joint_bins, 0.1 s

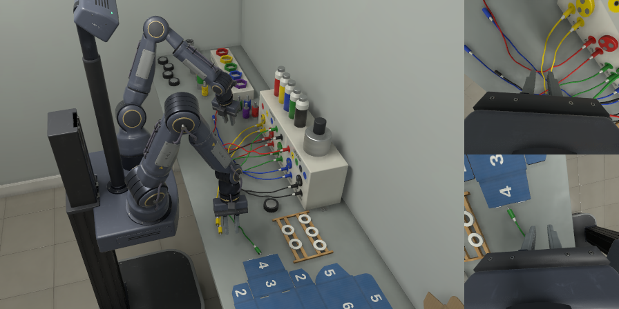R joints -16 22 -26 132 -49 35 132, 315 -306 88, -3 -26 -96, -99 13 0, 24. L joints 2 26 12 110 -51 49 86, 463 217 152, 19 17 -97, 68 -73 0, 23. Torso joints 585. Base. Camera 19 -1293 1301, 22 73 -65, 96 -29 0

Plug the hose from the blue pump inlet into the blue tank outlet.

119 136 130 132 131 124 147 55 133 123 121 136 126 122 136 54 128 128 128 128
